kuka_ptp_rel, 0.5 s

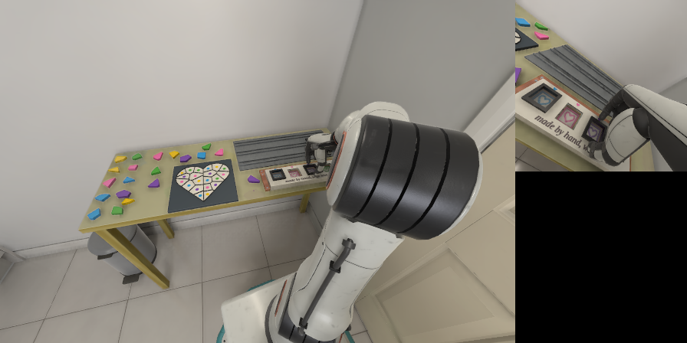R joints 45 2 116 27 43 -74, 505 -301 52, 0 0 -100, 99 -13 0, 36, tips 21 27 177, 22 106 178, 9 62 106, -14 57 93, -30 55 84. Torso joints 332. Base. Camera 18 127 603, 68 -25 -69, -34 -94 0

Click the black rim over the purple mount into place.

PTP_REL {A1 0.04, A2 0.33, A3 0.40, A4 0.82, A5 -0.65, A6 -0.64}
GRIP(35.6)
SET_ring({ring_x -0.5, ring_y 0.5, ring_z 1.2})
SET_little({little_x -0.4, little_y 0.6, little_z 1.2})
